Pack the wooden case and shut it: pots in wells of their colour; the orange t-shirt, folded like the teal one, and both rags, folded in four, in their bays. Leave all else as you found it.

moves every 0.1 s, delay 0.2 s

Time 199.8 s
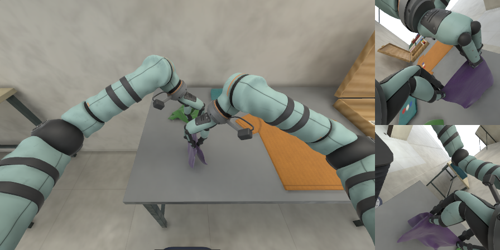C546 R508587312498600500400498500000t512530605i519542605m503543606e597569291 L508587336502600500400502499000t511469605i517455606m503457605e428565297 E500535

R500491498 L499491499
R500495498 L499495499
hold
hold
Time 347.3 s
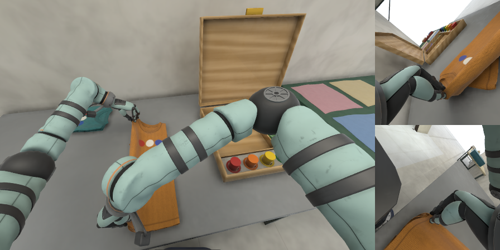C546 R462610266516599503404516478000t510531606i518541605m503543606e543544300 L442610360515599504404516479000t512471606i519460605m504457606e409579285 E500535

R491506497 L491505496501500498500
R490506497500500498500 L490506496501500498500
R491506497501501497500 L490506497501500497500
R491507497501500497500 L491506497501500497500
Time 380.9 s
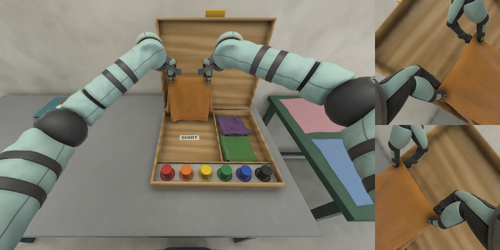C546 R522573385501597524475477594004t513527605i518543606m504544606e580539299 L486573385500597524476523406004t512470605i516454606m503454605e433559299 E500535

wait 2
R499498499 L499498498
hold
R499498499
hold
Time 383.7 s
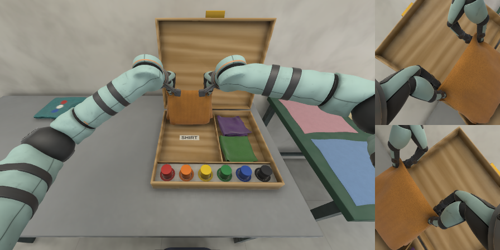C546 R522578369500595531476470592004t513527605i518543606m504544606e592540296 L486578369500595531476530408004t512470605i516454606m503454605e422568295 E500535

R500505484 L500505484
R500506484 L500505484
R500506484 L500506484
R500506484 L499507484
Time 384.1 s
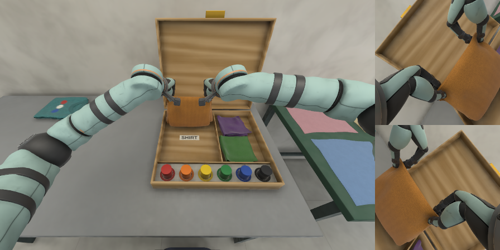C546 R522581362500595531476470592004t513527605i518543606m504544606e595541294 L486581362500595531476530408004t512470605i516454606m503454605e419571293 E500535

R500507485e503501499 L500507485
R499508485 L500508485
R500509486499500500500 L499509485
R500509486 L499509486499500500500
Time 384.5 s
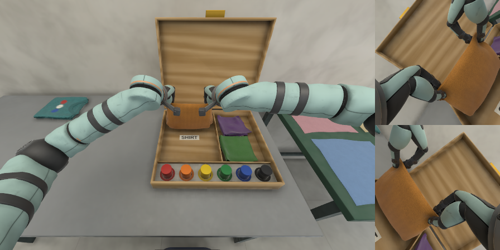C546 R522585356500595531476470592004t513527605i518543606m504544606e597542293 L486585356500595531476530408004t512470605i516454606m503454605e417574291 E500535

R500510485499500500500 L500510486
R500510486 L500511486499500500500
R499510486499500500500 L500510486
R499511486 L499510486499499500500
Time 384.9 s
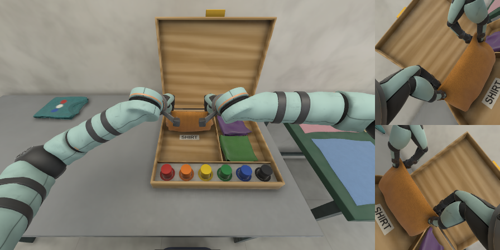C546 R522589350499595530476471592004t513527605i518543606m504544606e599544293 L486590350500595530476529407004t512470605i516454606m503454605e415578288 E500535

R499510487499500500500 L499510486
R500510487 L500510487499500500500e496504495
R500511486499500500500 L500510487
R500510486 L500510487499500501500
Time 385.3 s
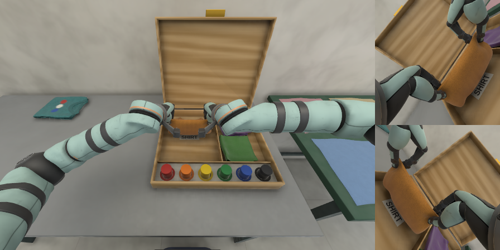C546 R521595344500596529476472593004t513527605i518543606m504544606e600547293 L486595344500596529477528407004t512470605i516454606m503454605e413582286 E500535

R500510487499500500500 L500510487498500500500
R500510489498500500500 L500510488
R500510490 L499510490499500500500
R500509490499500500500 L500509490499500501500
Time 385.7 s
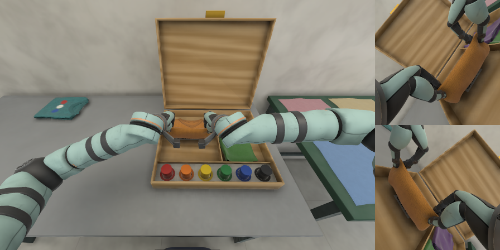C546 R522600339499596527476473593004t513527605i518543606m504544606e600550292 L486600339500596527477526406004t512470605i516454606m503454605e412585284 E500535

R499509490499500500500 L500509490499500500500
R499509490 L500509490499500500500
R500510490499500500500e498503501 L500509490499500500500
R500510490498500500500e499503501 L500510490498500500500
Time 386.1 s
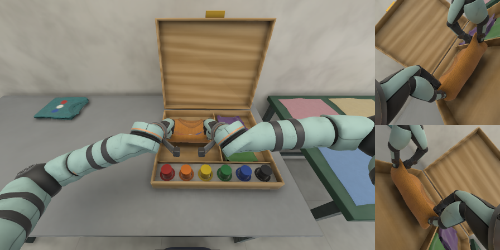C546 R521605335499597526476475594004t513527605i518543606m504544606e600553292 L486605335500597526477525406004t512470605i516454606m503454605e411588281 E500535

R500509490 L499510490
R500509490499500500500 L499509490499500500500
R500509490499500500500 L500509490499500500500
R500509490499500500500 L500509491499500500500
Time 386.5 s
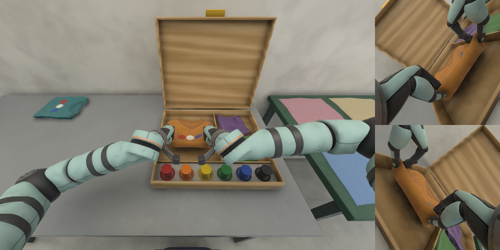C546 R522610331500597524476477594004t513527605i518543606m504544606e600555292 L486610330500597524477523406004t512470605i516454606m503454605e410591279 E500535

R499509491499500500500 L500509491499500500500
R499509491499500500500 L500509491499500500500
R500508491499500500500 L500508492499500500500
R500505493499500500500 L500506493
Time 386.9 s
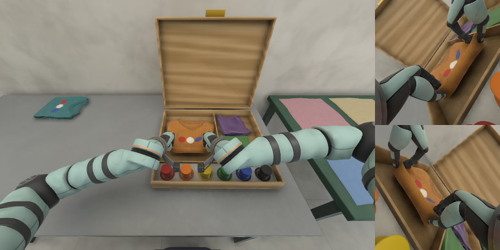C546 R521615327500597522476478595004t513527605i518543606m504544606e600558292 L486615327500598522477521405004t512470605i516454606m503454605e410594276 E500535

R500504495 L500503494
L499501496
hold
hold
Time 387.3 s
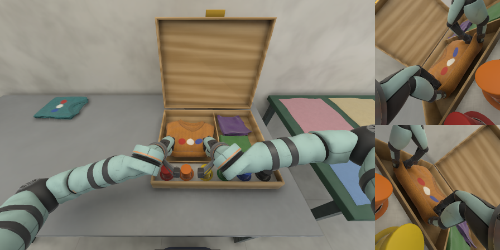C546 R521618325500598521476479595004t513527605i518543606m504544606e600561292 L486618324500598521477521405004t512470605i516454606m503454605e410596275 E500535

hold
Rt501515495i499492497m500496497 Lt502485494i501511496m501503498
Rt501505498i500503500m499505499 Lt501496498i502500499m500496500
Rt500493499i500515500m499516500 Lt500509499i501486500m500488500
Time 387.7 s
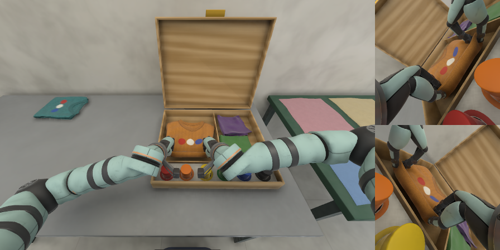C546 R521618325500598521476479595004t513527605i518543606m504544606e600561291 L486618324500598521477521405004t512470605i516454606m503454605e409596274 E500535

Rt500489499i500518500m500513499 Lt500513499i500484499m500488499
Rt500487500i500518499m500514500 Lt500515500i500484499m500487500
Rt500492500i500509499 Lt500509500i500492499m500493500
Rt500497500i500503499 Lt500503500i500498500
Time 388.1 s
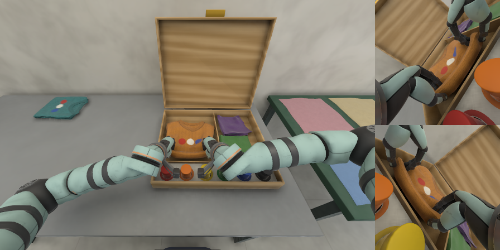C546 R521618325500598521476479595023t513521604i518557606m503556605e600561291 L485618324500598521477521405023t513478604i518442606m503443605e409596274 E500535

Ri500499500
hold
L500498499
R500498498
R500497499 L500497499
R500497499
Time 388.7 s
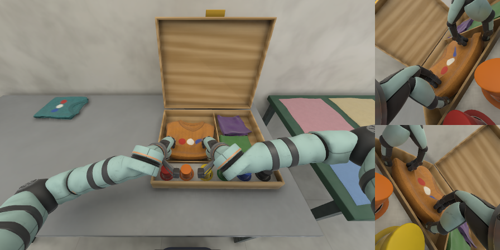C546 R521618324500598521476479595034t513516604i518562605m503563605e600561291 L485618324500598521477521405034t513484604i518438605m503438605e409596274 E500535

R500496499 L500496499
R500496498 L500495499
R500495497 L500495497e500495503
R500494495 L500494495
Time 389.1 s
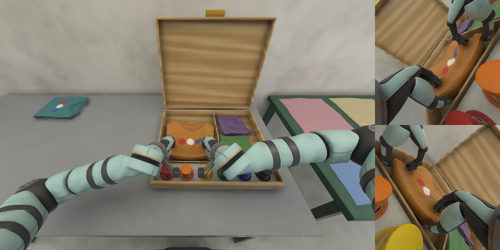C546 R521617324500598521476479595034t513516604i518562605m503563605e600561291 L485617324500598521477521405034t513484604i518438605m503438605e409596275 E500535

R499493494 L500493494
R499493493 L500493493
R500492493 L500492493
R500491493 L500491493
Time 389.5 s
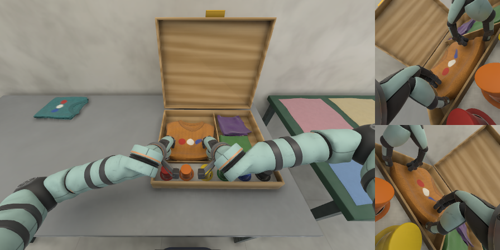C546 R521615323499598521476479595034t513516604i518562605m503563605e600560292 L485615323500598521477521405034t513484604i518438605m503438605e409595275 E500535

R500489494 L500489494
R500486496 L500486496
R499483497e500485502 L500483497
R499485498e499486502 L500485498
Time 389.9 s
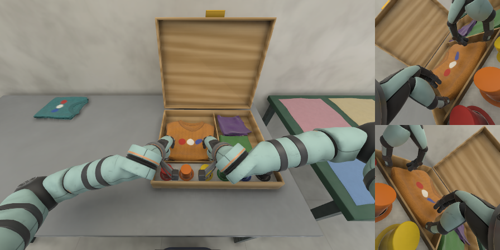C546 R521611320499598521476479595034t513516604i518562605m503563605e601558292 L485611320500598521477521405034t513484604i518438605m503438605e409595276 E500535

R500492499e500495500 L500492499
hold
hold
hold
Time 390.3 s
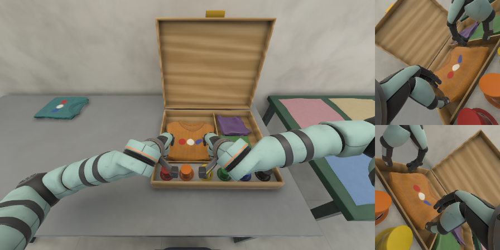C546 R521607320500598521476479595034t513516604i518562605m503563605e601554292 L485607320500598521477521405034t513484604i518438605m503438605e410593277 E500535

R501496501500499500500 L499495501499501500500
R503492503499498500500 L497492503499503500500
R507487506498496500500 L494487507499504500500
R509483509498495500500 L492483510498505499500
R511480511498494501500 L491480512498506499500
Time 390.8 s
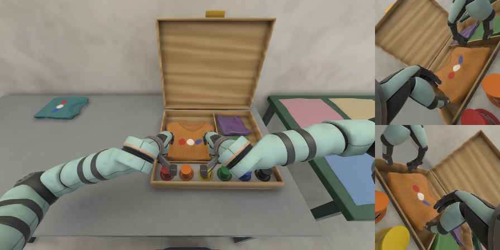C546 R522606321499598520474480595034t513516604i518562605m503563605e602553291 L485605321500598520475520405034t513484604i518438605m503438605e409592278 E500535

R511479512498494501500 L491480512498506500500
R511480511498494501500 L491480512498507500500
R511480511498493501500 L491479512498507499500
R510480511498494500500 L491479512498506499500
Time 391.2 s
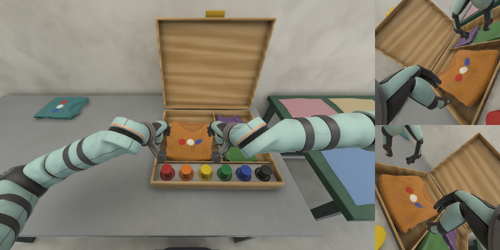C546 R526598326497599517466483593034t513516604i518562605m503563605e609546286 L481598326503598517467517407034t513484604i518438605m503438605e404585279 E500535

R510481511498495500500 L491481511498506499500
R507485508499496501500 L493486508498504499500
R505490504500497501500 L496490504499502500500
R502495501 L498495501500501500500
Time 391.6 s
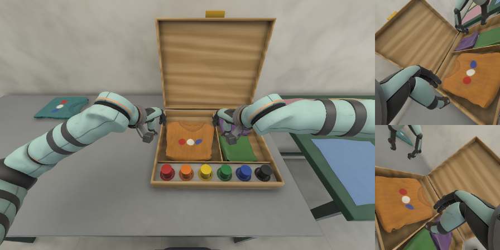C546 R530591331495599514459486590034t513516604i518562605m503563605e614540282 L478591331505599514459515410034t513484604i518438605m503438605e401578280 E500535

hold
hold
hold
hold
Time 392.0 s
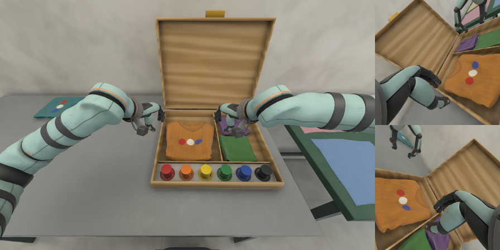C546 R532588333494599513455486588034t513516604i518562605m503563605e615539280 L476588333506599512456514411034t513484604i518438605m503438605e400576280 E500535

R500501502499501500500t500502500i500497500m500497500 L501501502t500496500i500503500m500502500
R500504506499502500500t500505500i500495500m500495500 L501504506500498500500t500494500i500505500m500505500
R499506510499503499500i500495500m500495500 L501506510499497501500i500505500
R499508513499505499500t500504500i500495500m500495500 L501507513499496501500t500495500i500505500m500505500
R499509514499505500500t500503500i500495500m500495500 L502509515500495500500t500496500i500505500m500505500
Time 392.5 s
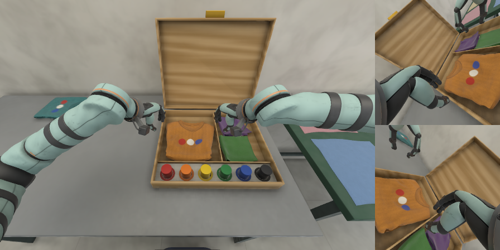C546 R532588334494599512456486589032t513517604i518561605m503562605e614540281 L476588334506599512456514411031t513482604i518439605m503439605e401577281 E500535

R499510515500505500500t500503500i500495500m500495500 L502509516500494500500t500496500i500505500m500505500
R499510516500506499500t500503500i500495500m500495500 L502509516499494500500t500496500i500505500m500505500
R499510516499506499500t500504500i500495500m500494500 L502510516499494500500t500496500i500506500m500505500
R498510516499505500500t500504500i500495500m500494500 L502510516500494501500t500496500i500506500m500505500
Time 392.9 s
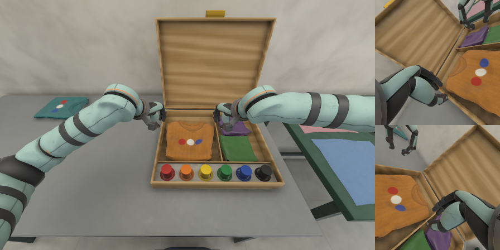C546 R532593341496599511463488592020t513522604i518554605m503555605e610543285 L477593341504599511464512408017t513476604i518446605m503446605e405579282 E500535

R498510516499505500500t500504500i500494500m500494500e487505510 L502510516500495501500t500496500i500506500m500505500
R499510516499506500500t500504500i500494500m500494500 L503510516499495500500t499496500i500506500m500505500
R499510516500506500500t500504500i500494500m500494500 L502510516499494500500t499496500i500506500m500505500
R499510516500506499500t500504500 L502510516500494500500t500495500m500505500
